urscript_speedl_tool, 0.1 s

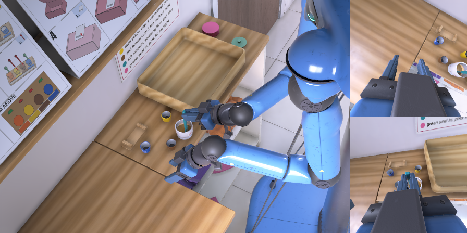R -92 1413 1082, -79 47 40, 45 0 89, 11. L -147 1436 873, -63 76 14, 22 0 98, 54. Base. Camera 1554, -8 79 60, 100 10 0

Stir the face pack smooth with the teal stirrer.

speedl(in_tool([0.012, 0.098, 0.016, 0.00, 0.00, 0.00]), a=5) # right
rq_move(255) # right
speedl(in_tool([0.000, 0.000, 0.000, 0.00, 0.00, 0.00]), a=5) # left
rq_move(109) # left
set_base([0.000, 0.000, 0.00])
